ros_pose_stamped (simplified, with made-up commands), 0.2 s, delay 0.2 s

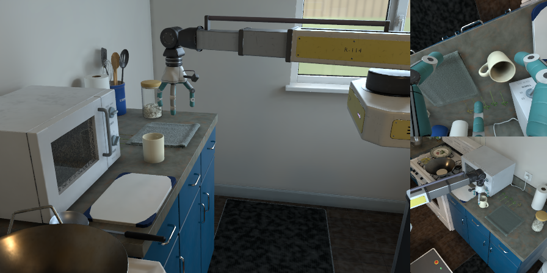R 735 -139 203, 0 0 -100, 77 63 0, 120, tips 0 -67 147, 59 34 147, -59 34 147. Camera 357 1161 598, 19 -92 -36, -98 -20 0
pose: {position: {x: 0.7348, y: -0.1393, z: 0.2032}, orientation: {x: 0.427, y: 0.904, z: 0.000, w: 0.001}}
gripper: {position: 0.1198}
thumb: {thumb_x: 0.0000, thumb_y: -0.0675, thumb_z: 0.1469}
index: {index_x: 0.0590, index_y: 0.0341, index_z: 0.1465}
middle: {middle_x: -0.0588, middle_y: 0.0342, middle_z: 0.1465}

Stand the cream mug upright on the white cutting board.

pose: {position: {x: 0.7976, y: -0.0958, z: 0.2025}, orientation: {x: 0.489, y: 0.872, z: 0.002, w: -0.001}}
gripper: {position: 0.1203}
thumb: {thumb_x: 0.0000, thumb_y: -0.0676, thumb_z: 0.1469}
index: {index_x: 0.0584, index_y: 0.0340, index_z: 0.1469}
middle: {middle_x: -0.0591, middle_y: 0.0345, middle_z: 0.1465}
